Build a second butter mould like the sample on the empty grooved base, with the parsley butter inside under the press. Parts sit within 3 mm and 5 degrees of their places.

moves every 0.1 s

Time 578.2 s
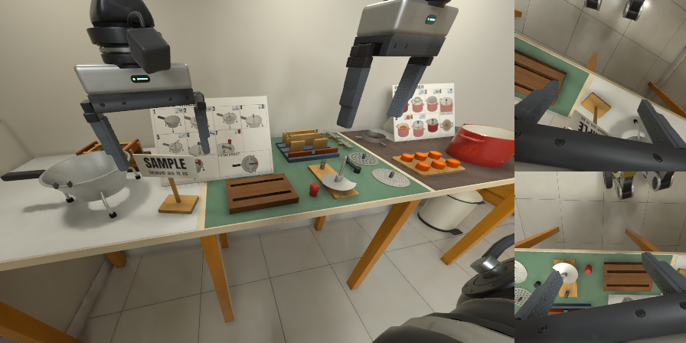C534 R547520319500600500410500456110e602484276 L466534313500600500410500456110e419492260 E474534

hold
R500498500 L500498500
R500492500e500492500 L500492500e500492500
R500484500e500484500 L500485500e500484500
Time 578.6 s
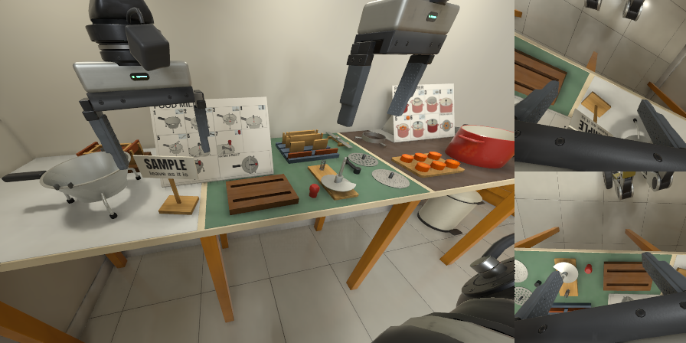C534 R547520319500600500410500456110e602485276 L466533313500600500410500456110e419493260 E474534

R500478500e500479500 L500478500e500479500
R500474500e498477499 L500474500e501478500
R500476500e499478499 L500475500e501478500
R500479500e500479500 L500479500e500479500
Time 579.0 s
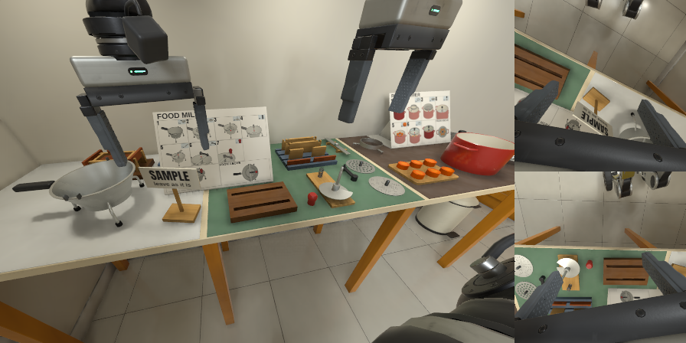C534 R547519319500600500410500456110e602485276 L466532313500600500410500456110e419492260 E474534

R500479500e500479500 L500479500e500479500
R500480500e500479500 L500480500e500479500
R500480500e500480500 L500480500e500479500
R500480500e500480501 L500480500e500480500
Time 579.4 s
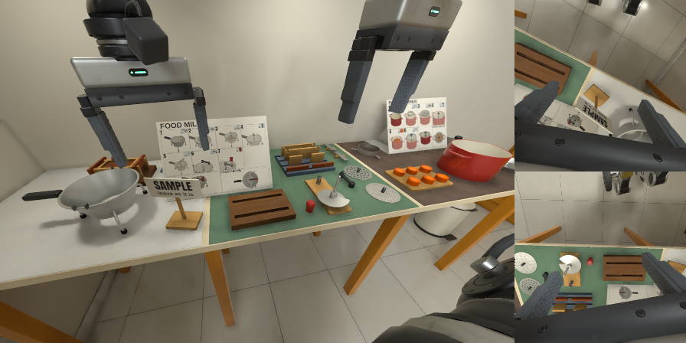C534 R547519319500600500410500456110e602485276 L466532313500600500410500456110e419492260 E474534

R500480500e500480500 L500480500e500480500
R500482500e501480500 L500482500e499480500
R500486500e502482501 L500486500e498482501
Le498490501
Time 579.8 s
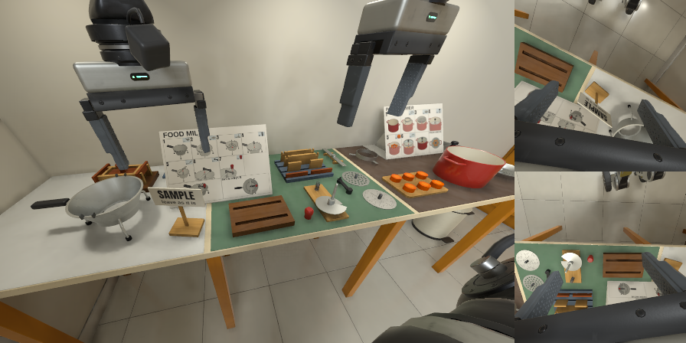C534 R547520319500600500410500456110e602485276 L466534313500600500410500456110e419493260 E474534

R500499500
hold
hold
hold
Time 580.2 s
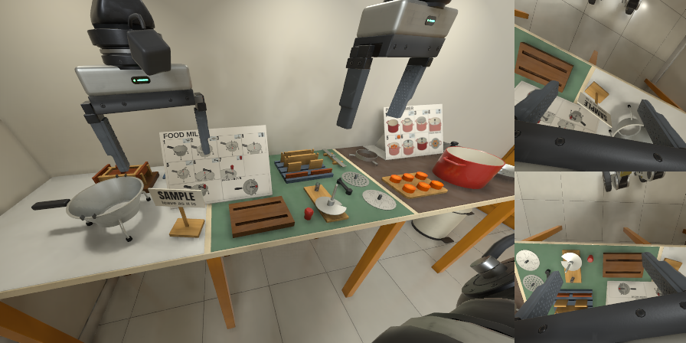C534 R547520319500600500410500456110e602485276 L466534313500600500410500456110e418492260 E474534

L500499500 E501500
E513500
E538500
E570500
E603500
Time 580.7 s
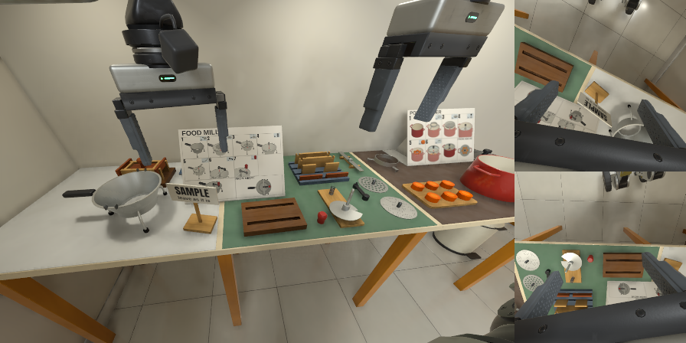C534 R558520312500600500405500468110e608485263 L477534317500600500405500468110e423492270 E481534

E629500
E647501
E654501
E650501
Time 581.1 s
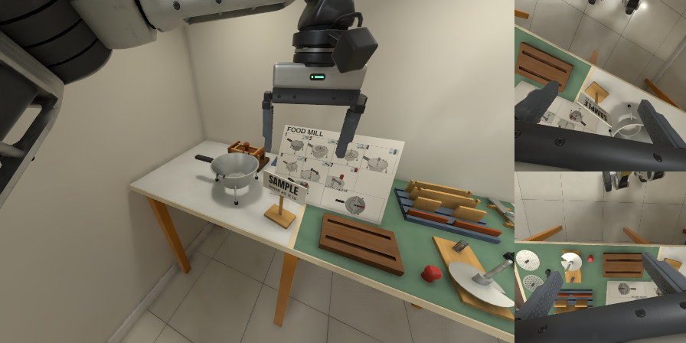C534 R595520267500600500403500526110e609485199 L529534316500600500403500526110e459492307 E515534

E635500
E610500
E578500
hold
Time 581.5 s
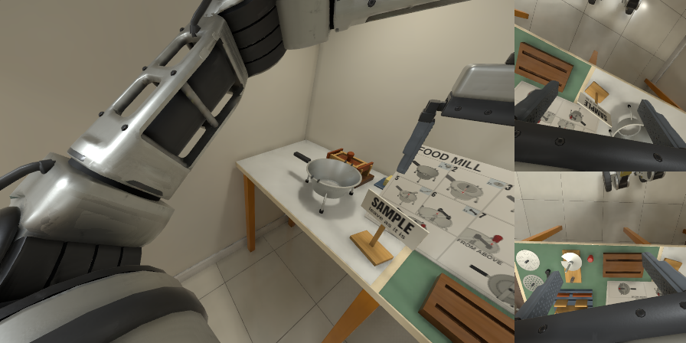C534 R601520216500600500429500570110e580484150 L568534291500600500429500570110e503492318 E544534

hold
hold
hold
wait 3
B500500499
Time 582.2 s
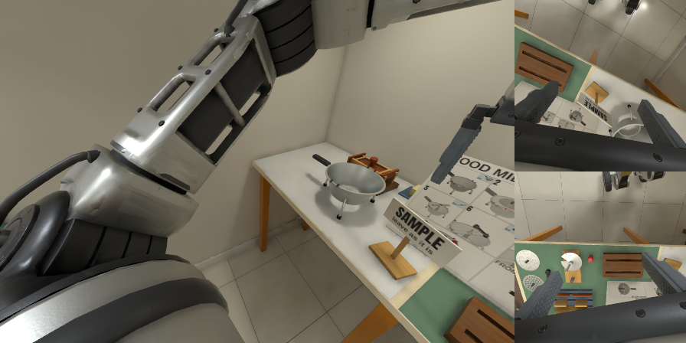C534 R600520209500600500434500575110e574484145 L573534286500600500434500575110e509492317 E548534

B501500495
B503500488
B505500481
B506500474
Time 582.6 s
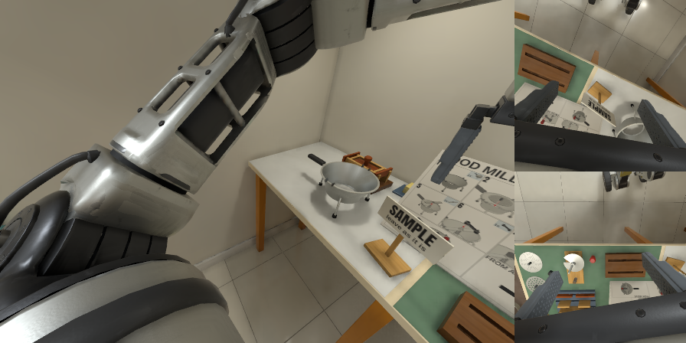C534 R600520209500600500434500575110e574484145 L573534286500600500434500575110e509492317 E548534

B508500467
R500500499 L500500499 B510500461
B511499455
B512499449
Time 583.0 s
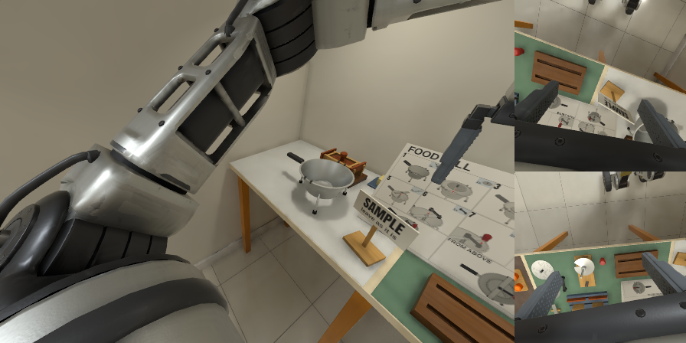C534 R600520209500600500434500575110e574485144 L573534286500600500434500575110e509492317 E548534

R500500499 B514499443
B515499437
L501500500 B516499433
B517499429
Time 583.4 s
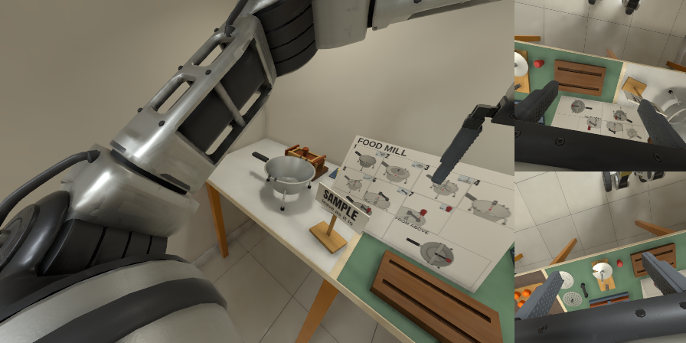C534 R600520209500600500434500575110e574485144 L573534286500600500434500575110e509492317 E548534

B518499425
B519499422
B520499419
R500500499 B520498417
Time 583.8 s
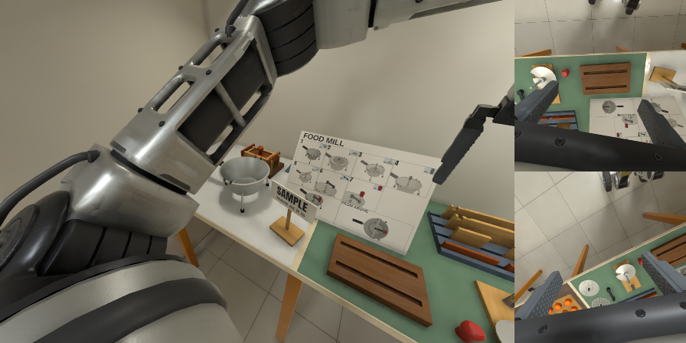C534 R600520209500600500434500575110e574485144 L573534286500600500434500575110e509492317 E548534

B520498416
B520498415
B521499414
B521499414
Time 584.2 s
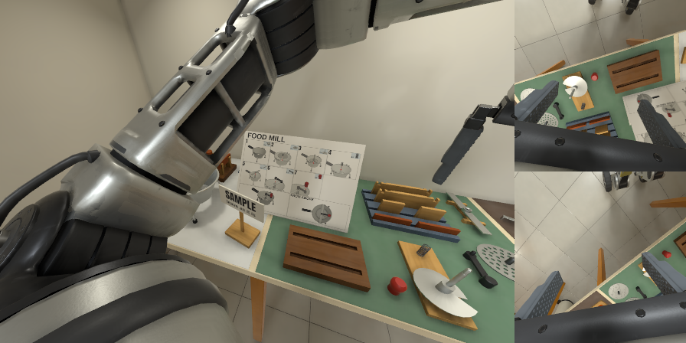C534 R600520209500600500434500575110e574485144 L573534286500600500434500575110e509492317 E548534

B520498416
B520498417
B519498419
B519499421
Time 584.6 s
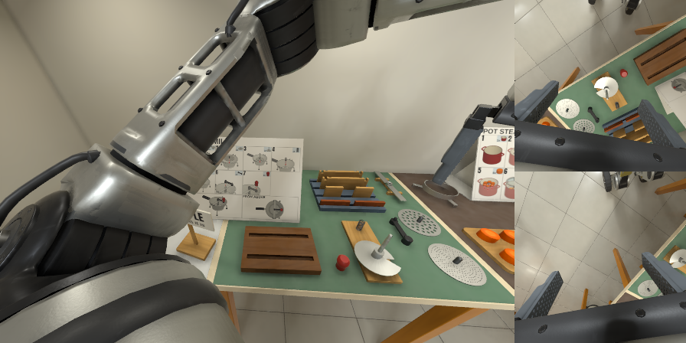C534 R600520209500600500434500575110e574485144 L573534286500600500434500575110e509492317 E548534

B518499425
B517499428
B516499433
R500500500 B515499437
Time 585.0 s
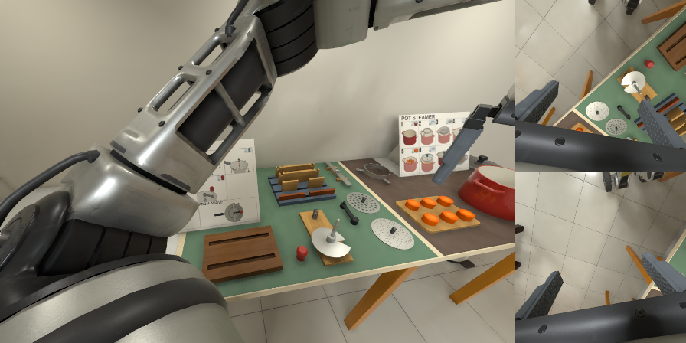C534 R600520209500600500434500575110e574485144 L573534286500600500434500575110e509492317 E548534

B514499442
B513500448
B511500454
L499500501 B510500460
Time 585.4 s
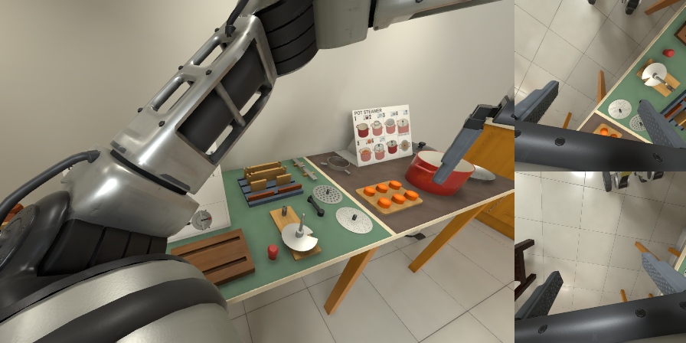C534 R600520209500600500434500575110e574485144 L573534286500600500434500575110e509492317 E548534

B508499466
R500500501 B507500473
B505500480
B503500487
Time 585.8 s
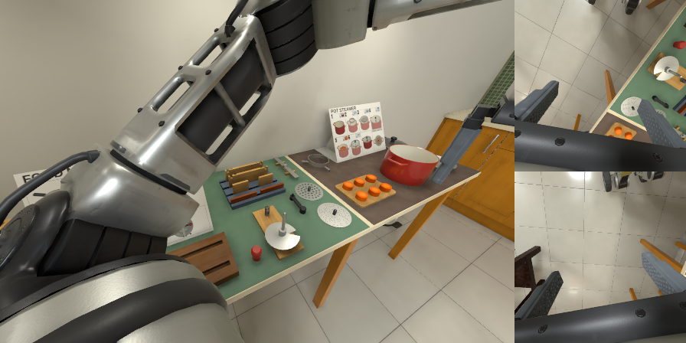C534 R600520209500600500434500575110e574485145 L573534286500600500434500575110e509492317 E548534

L499500501 B501500494
B497500494
B490500486
B481500473
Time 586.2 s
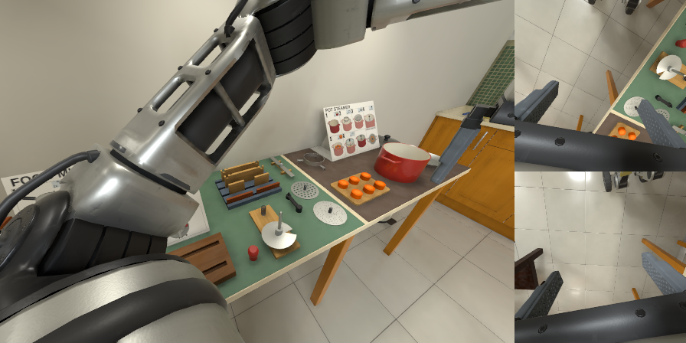C534 R600520209500600500434500575110e574484144 L572534286500600500434500575110e508492317 E548534

L499499497 B472501460
B464502450
R499499498 L500499498 B457502441
B452503433
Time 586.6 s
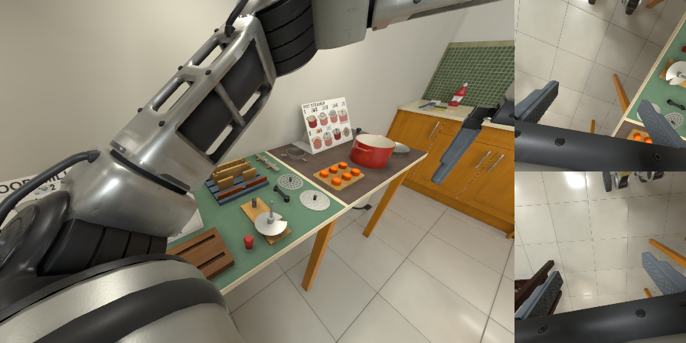C534 R600520209500600500433500575110e574485144 L573534286500600500434500575110e509492317 E548534

B449504427
B446504423
B445504422
B445504422
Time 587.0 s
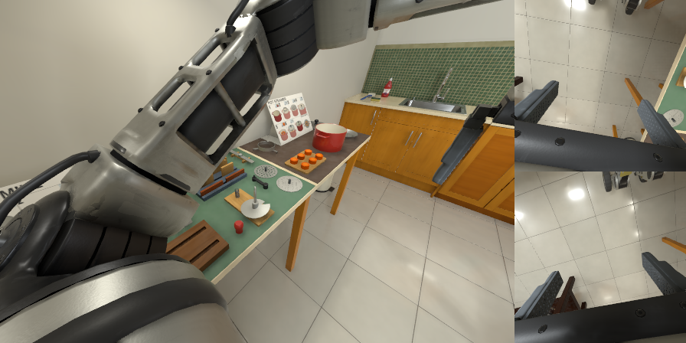C534 R600520209500600500434500575110e574485144 L573534286500600500434500575110e509492317 E548534

B447504425
B450503429
B454503435
B460502443
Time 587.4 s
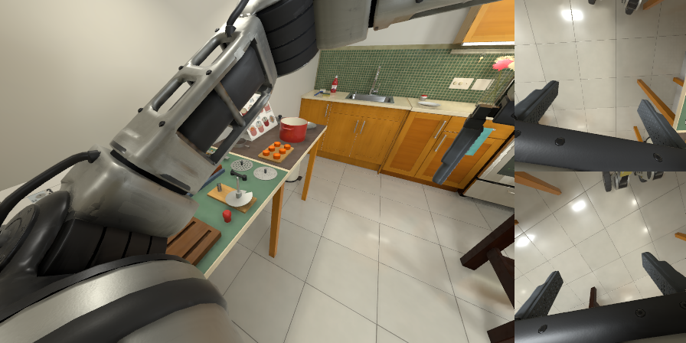C534 R600520209500600500434500575110e574485145 L573534286500600500434500575110e509492317 E548534

B467502453
B475501464
L500501502 B483500476
R501500502 L500501502 B492500488
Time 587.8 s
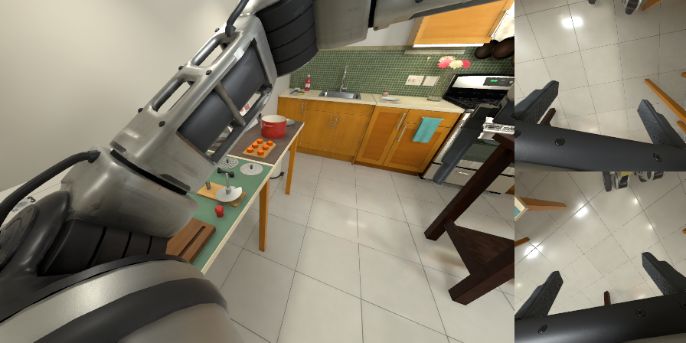C534 R600520209500600500434500575110e574485145 L573534286500600500434500575110e509492317 E548534

R501501502 B495500502
R501501503 B490500516
B479499531
L497499499 B469499544
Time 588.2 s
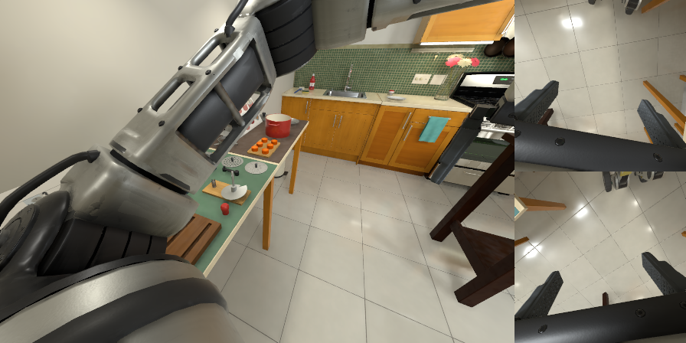C534 R600521209500600500433500575110e574484144 L572534286500600500434500575110e508492317 E548534

R497498499 L497498499 B460498555
B454497564
B451497571
R500500499 L499500499 B449497575
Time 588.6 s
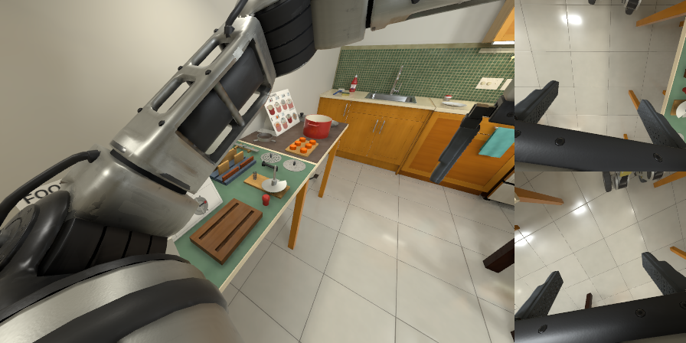C534 R600520210500600500434500575110e574484145 L572534286500600500434500575110e509492317 E548534

L499500500 B449496575
B451496571
B455497565
B461498557
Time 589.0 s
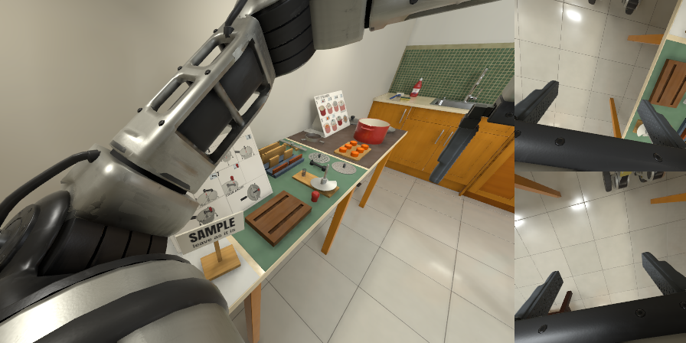C534 R600520210500600500434500575110e574484145 L572534286500600500434500575110e509492318 E548534

B469499546
B478499533
L502501500 B488500518
R501501499
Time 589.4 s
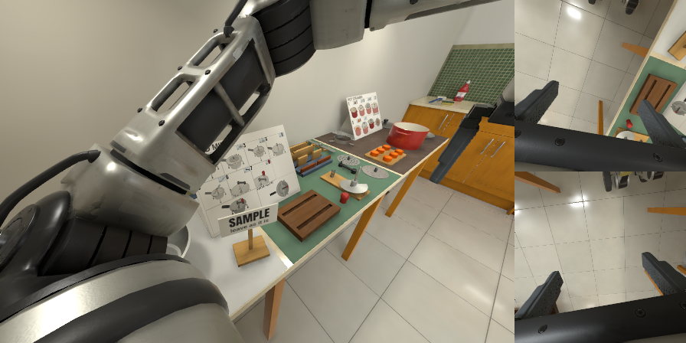C534 R600520210500600500434500575110e574484145 L572534286500600500434500575110e509492318 E548534

L503501500
hold
hold
hold
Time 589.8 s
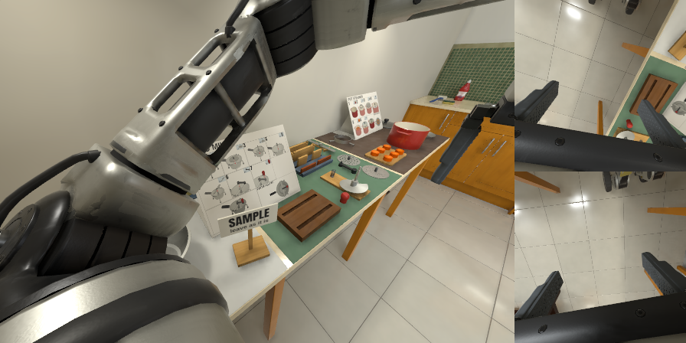C534 R600520209500600500434500575110e574484145 L573534286500600500434500575110e509492317 E548534

hold
L500500500
hold
hold
L495503505500500500470
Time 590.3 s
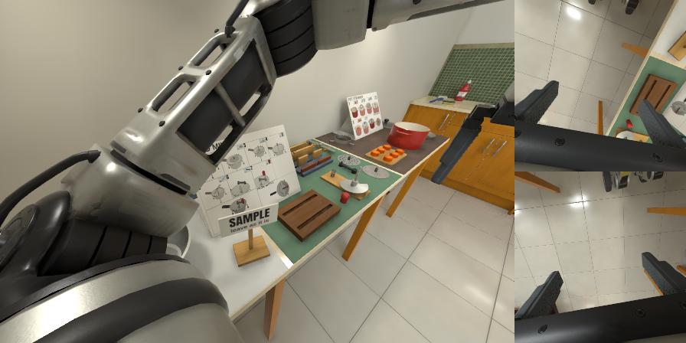C534 R600520209500600500434500575110e574484145 L572534286500600500434500575109e509492317 E548534

L489507512
L480511521500501500500
L474514527500502500500
L469517531
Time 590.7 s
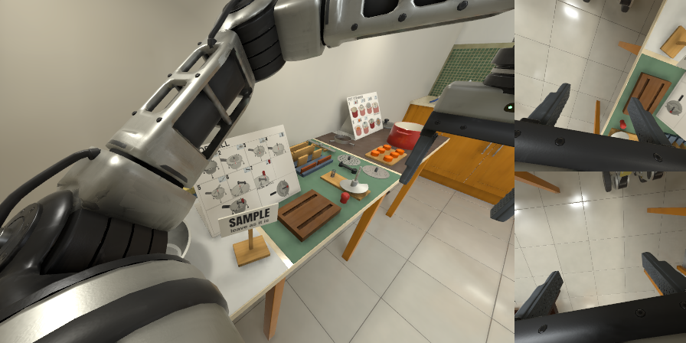C534 R600520209500600500434500575110e574485145 L563539296500600500435500576080e501495326 E548534

L466518534500502500500e462511527
L465519536e459511524
L464519536500502500500
L464519535500502501500
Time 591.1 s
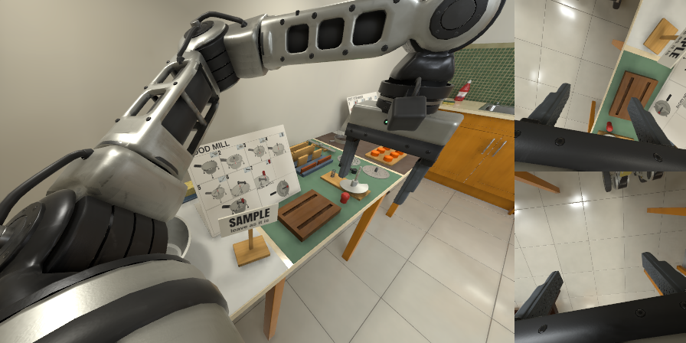C534 R600520209500600500434500575110e574485145 L548548311501600500437501578080e484500337 E548534

L464519535
L463519533500501501500
L461519532500502500500e456518508
L459519530
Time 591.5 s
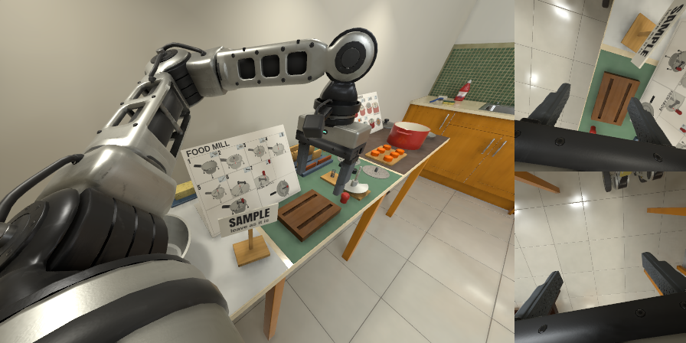C534 R600520209500600500434500575110e574484145 L532556325501600500439500579080e465509343 E548534

L458519527500501500500
L456518525500501501500
L454518523500502501500
L453518519
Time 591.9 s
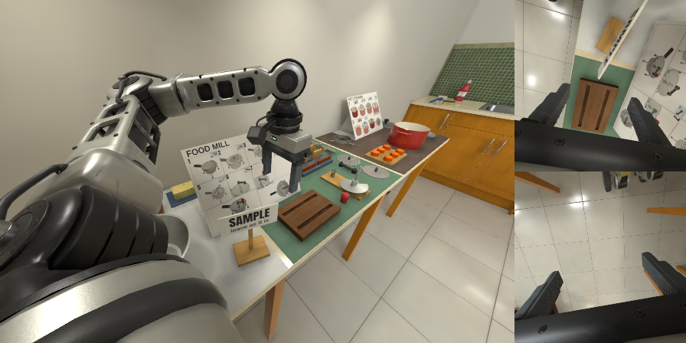C534 R600520209500600500434500575110e574484145 L513564336501600500441501580080e444519342 E548534

L452517516
L451516513
L450516510501501501500
L449515506
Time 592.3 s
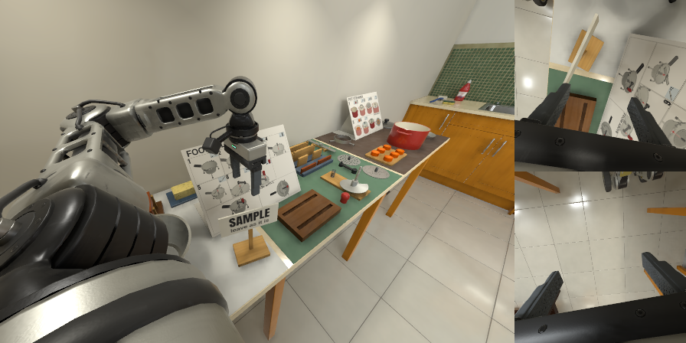C534 R600520209500600500434500575110e574484145 L492571341500600500442500581080e424530334 E548534

L448514502
L448513499e462531461
L448512496e466529457
L448512496499500500500e468518452
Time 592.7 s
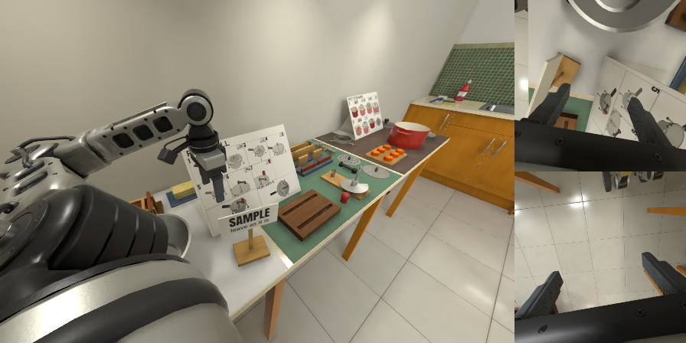C534 R600520209500600500434500575110e574485145 L470576340500600500442500581080e408543317 E548534

L447512497e470504448
L448511500e474493449
L448510505e480484454
L449509512e485477461
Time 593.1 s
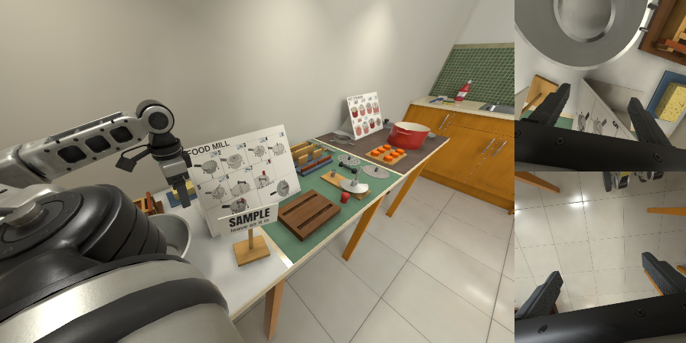C534 R600520209500600500434500575110e574484145 L447581342501600499441501581080e396541295 E548534

L450508518e491479472
L454506526
L459505532
L466502540
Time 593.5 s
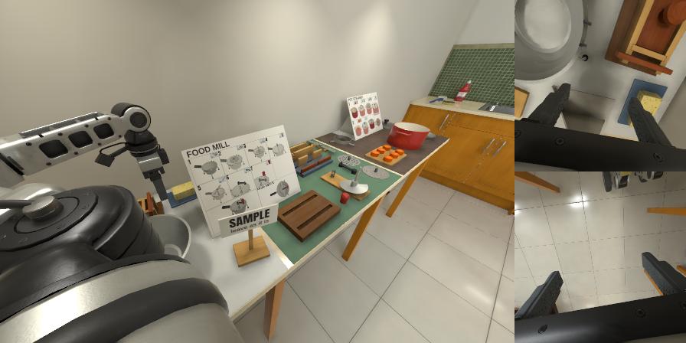C534 R600521209500600500434500575110e574485145 L428584353501600499441501581080e394536289 E548534

L473500546501500501500e508499529
L478500550e511501534
L482502551e515500539
L487509551e518499540
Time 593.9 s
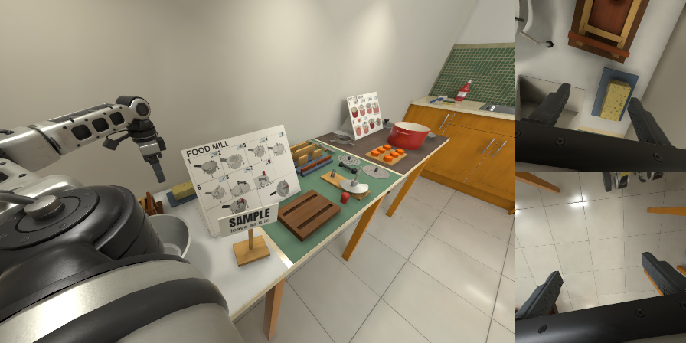C534 R600520209500600500434500575110e574485145 L418584374500600500441500581080e398535303 E548534

L493517548
L501525541
L508530531
L510527520
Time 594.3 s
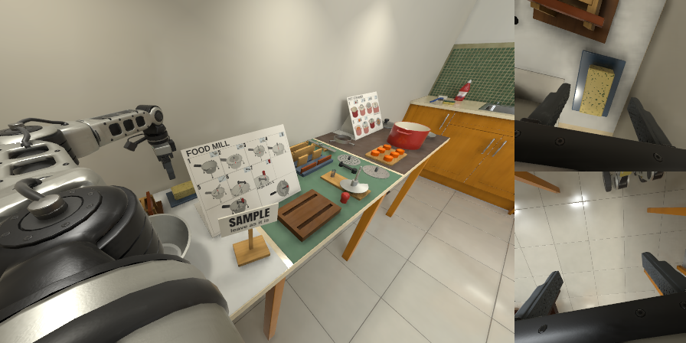C534 R600520209500600500434500575110e574484145 L419595389500600500441500581080e407534317 E548534

L509519511
L506510505
hold
hold
hold
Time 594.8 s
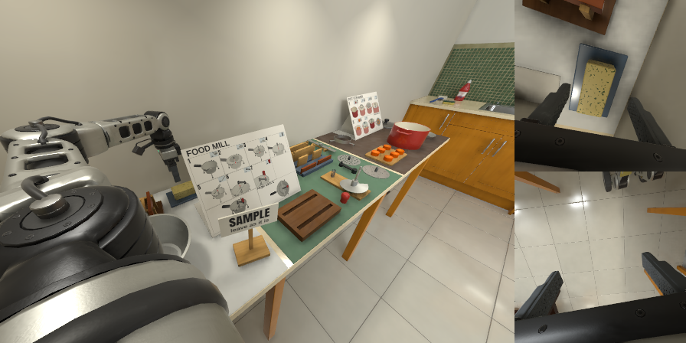C534 R600520209500600500434500575110e574484145 L420598391500600500441500581080e410534321 E548534

hold
L504505502
L508511504500501500500
L512519506
